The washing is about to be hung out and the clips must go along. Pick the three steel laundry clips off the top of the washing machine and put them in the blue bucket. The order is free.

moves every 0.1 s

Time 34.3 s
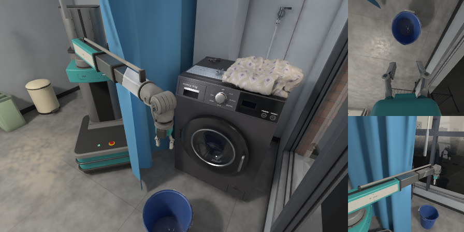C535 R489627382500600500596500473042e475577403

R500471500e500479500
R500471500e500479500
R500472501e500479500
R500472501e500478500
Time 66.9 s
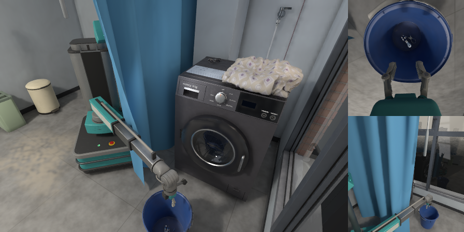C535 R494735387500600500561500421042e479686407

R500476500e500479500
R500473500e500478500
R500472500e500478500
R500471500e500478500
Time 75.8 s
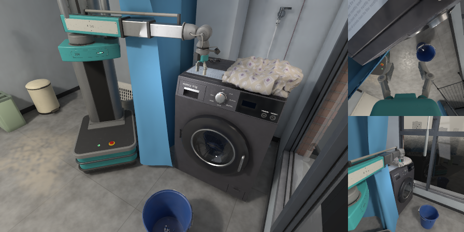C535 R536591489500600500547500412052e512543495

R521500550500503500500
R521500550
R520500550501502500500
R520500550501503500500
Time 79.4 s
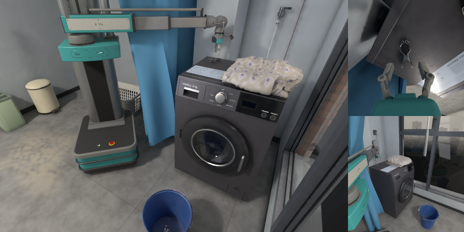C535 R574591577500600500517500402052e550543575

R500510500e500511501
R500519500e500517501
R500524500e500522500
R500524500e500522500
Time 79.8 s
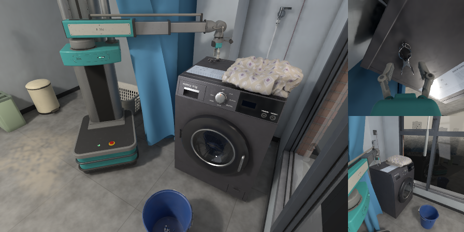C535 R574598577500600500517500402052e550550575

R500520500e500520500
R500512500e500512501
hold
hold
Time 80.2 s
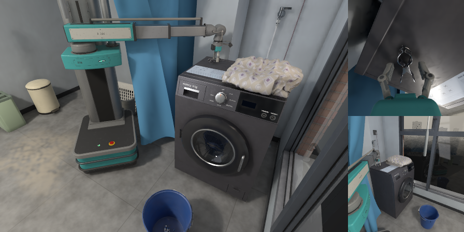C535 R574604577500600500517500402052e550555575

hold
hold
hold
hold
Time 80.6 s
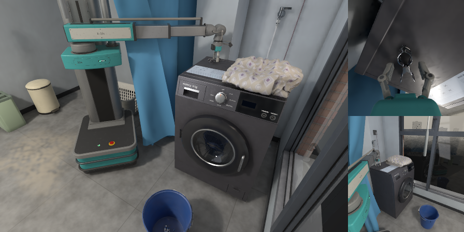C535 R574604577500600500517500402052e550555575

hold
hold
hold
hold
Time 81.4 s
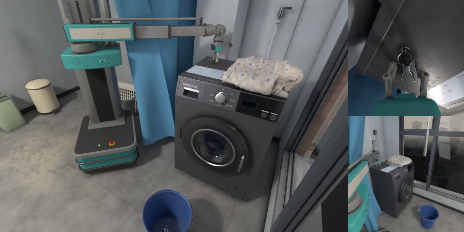C535 R574604577500600500517500402039e550555575

hold
hold
hold
R500500500500500500497
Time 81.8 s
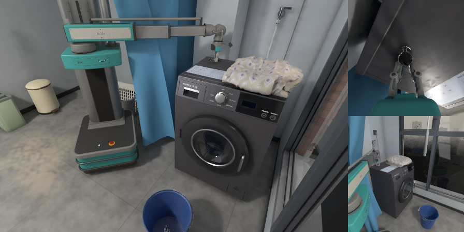C535 R574604577500600500517500402017e550555575

hold
hold
hold
hold
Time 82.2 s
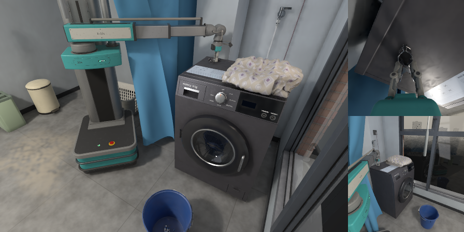C535 R574604577500600500517500402017e550555575

hold
R500495500e500495500
R500487500e500487500
R499479500e500481500
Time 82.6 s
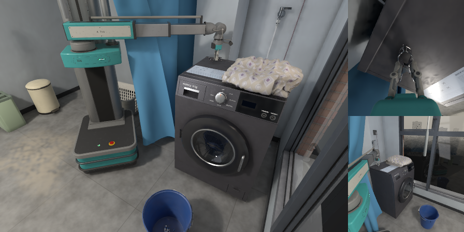C535 R574602577500600500517500402017e550553575

R499476500e500478500
R500477500e500478500
R500481500e501482500
R500490500e500490500
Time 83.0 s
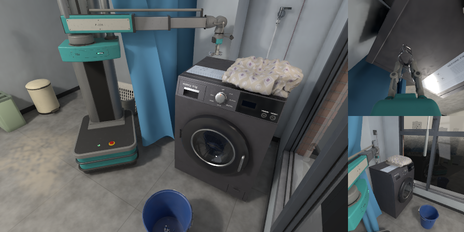C535 R574591577500600500517500402017e549543575

hold
hold
hold
hold
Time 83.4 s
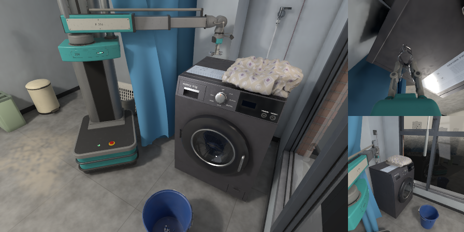C535 R574591577500600500517500402017e549543575

hold
R495500488
R489500475
R483499462
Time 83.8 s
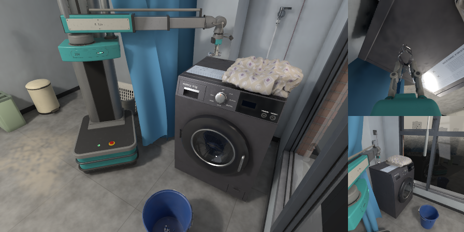C535 R571591570500600500517500402017e547543570

R480500453
R479500449
R479500449
R478499449
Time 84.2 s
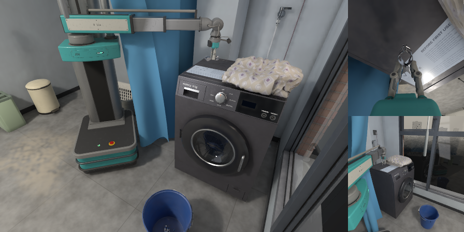C535 R562592547500600500517500402017e538543551

R478499449
R479500450
R479500450
R478500449
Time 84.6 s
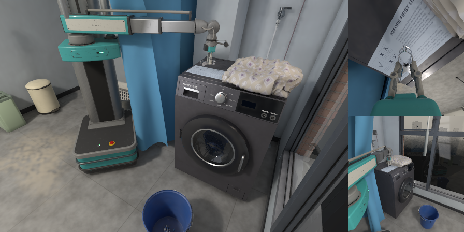C535 R553591528500600501517500402017e528543532

R478500449
R479500449
R479500450
R478499450
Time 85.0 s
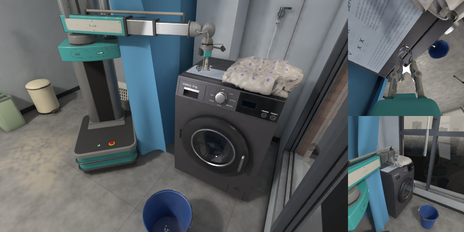C535 R542592502500600501517501402017e519543512

R478499450
R479500450
R479500450
R478500449
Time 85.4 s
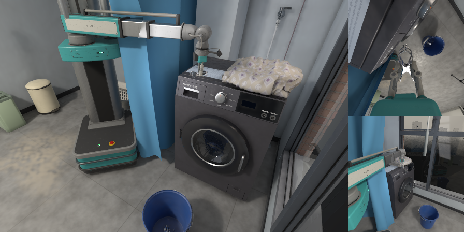C535 R532592480501600501517501402017e511543493

R478499449
R479499450
R479500450
R479500450
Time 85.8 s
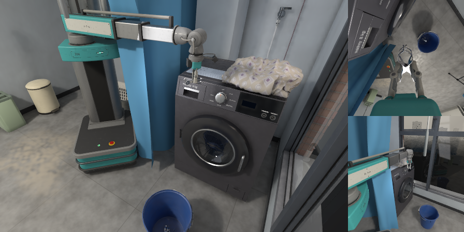C535 R523591458501600501517500402017e502543473

R479500450
R478500449499500501500
R478500449
R479500450
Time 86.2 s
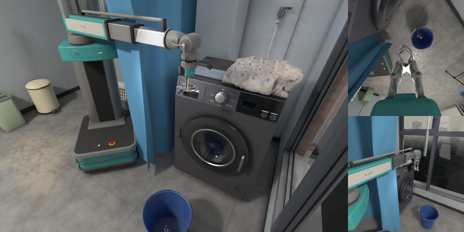C535 R514591438500600500517500402017e495543453

R479500450
R479500450
R479500450
R478500449
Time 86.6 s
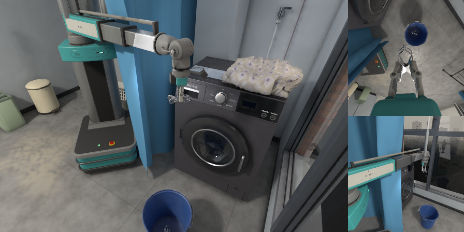C535 R503591413500600500517500402017e487543433

R478500449
R478500449
R479500451
R482500458
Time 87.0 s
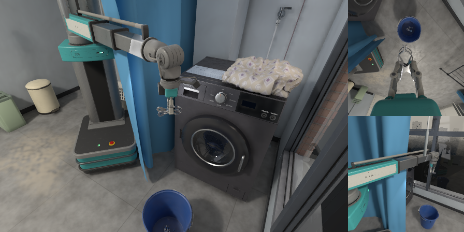C535 R494592391500600500517500402017e479543413

R487500468
R491499480
R495499488
R498500495
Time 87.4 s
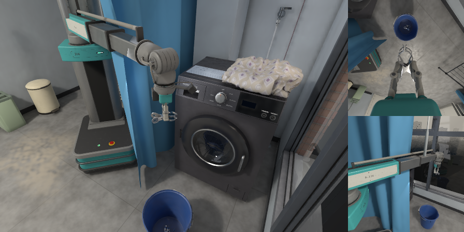C535 R490591383500600500517500402017e476542403

hold
hold
hold
hold
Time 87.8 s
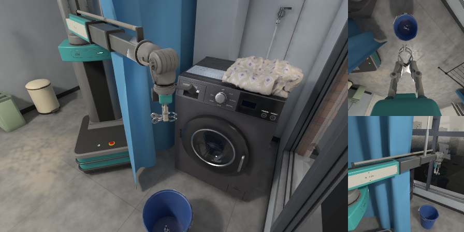C535 R490592383500600500517500402017e476543403

hold
hold
hold
R500503500e500503500
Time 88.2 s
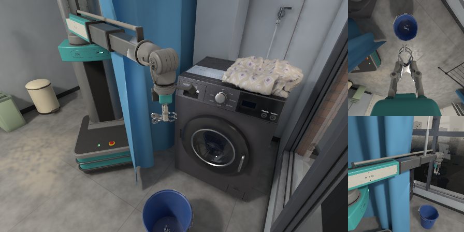C535 R490592383500600500517500402017e476543403

R500507500e500507500
R500510500e500510500
R500513500e500513500
R500516500e500516500
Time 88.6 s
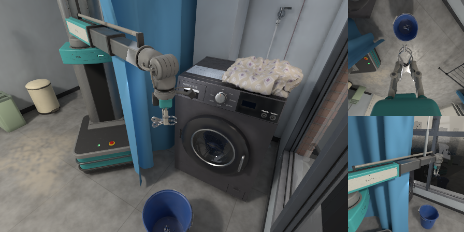C535 R490596383500600500517500402017e476547403

R500519500e500519500
R500522500e500520500
R500525500e500522500
R500528500e500522500
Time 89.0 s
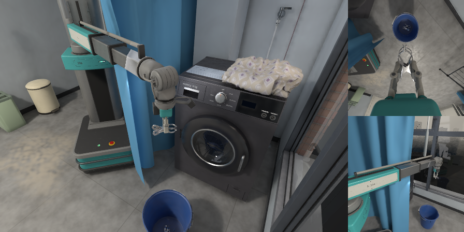C535 R490606383500600500517500402017e476556403

R500528501e500522500
R500528501e500521500
R500527500e500521499
R500528500e500521499
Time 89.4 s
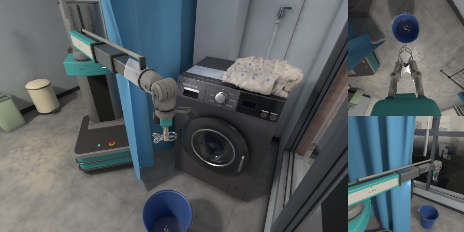C535 R490615383500600500517500402017e476566403

R500527500e500522499
R500529500e500521499
R500528500e500521499
R500529500e500522500
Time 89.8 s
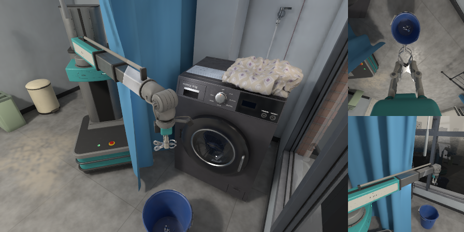C535 R490626383500600500517500402017e476576403

R500529500e500521500
R500527500e500521500
R500528500e500522500
R500528500e500521500
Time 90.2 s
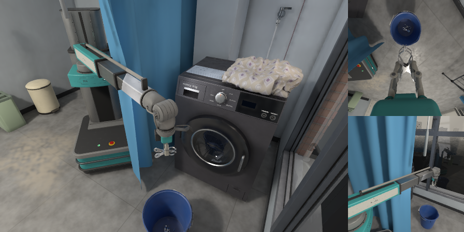C535 R490636383500600500517500402017e476586403

R500528500e500521500
R500529500e499521500
R499527500e499522500
R499528500e499522500
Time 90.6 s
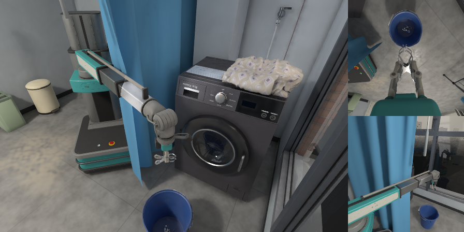C535 R490646383500600500517500402017e476596403

R500528501e500522500
R500528501e500522500
R500528500e500522499
R500528500e500522499
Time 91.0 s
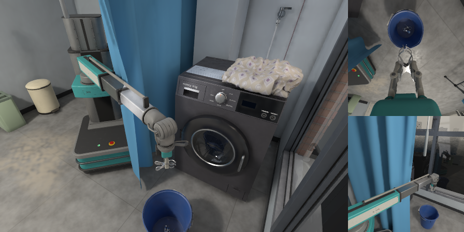C535 R490656383500600500517500402017e476606403

R500527500e500522499
R500528500e500522499
R500527500e500521499
R500527500e500521499
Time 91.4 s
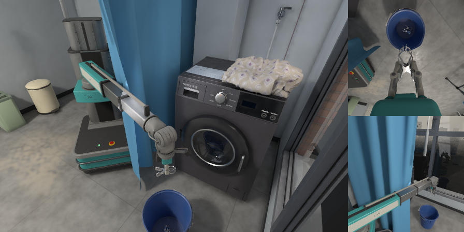C535 R490666383500600500517500402017e476616403

R500527500e500522499
R500528500e500521499
R500528500e500521500
R500527500e500522500
